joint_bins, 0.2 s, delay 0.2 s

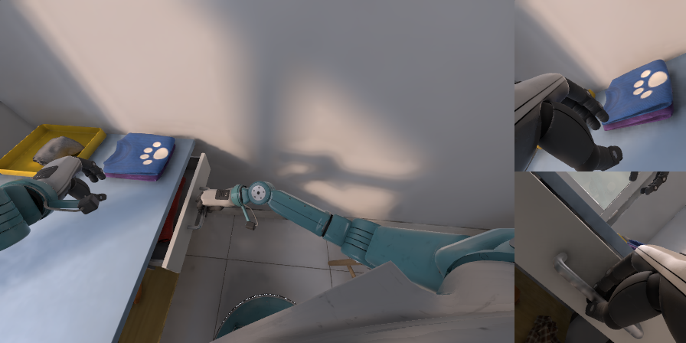R joints 31 13 -42 82 75 -32 -61, 508 51 624, 22 48 -85, 36 77 53, 0, tips 15 42 123, 21 53 124, 4 49 124. L joints 115 63 -115 136 26 -69 96, 533 240 839, 26 -3 -97, -96 -9 -26, 34, tips 15 -22 124, 21 -72 125, 4 -71 125. Torso joints 165. Base. Head -20 54. Camera 202 -25 1206, 55 -20 -81, -34 -94 0

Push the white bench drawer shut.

132 122 127 120 127 129 127 0 128 128 128 128 128 128 128 128 128 128 128 128 128 128 128 128 92 128 128 128 128 128 128 128 128 128 128 128 128 128 128 128
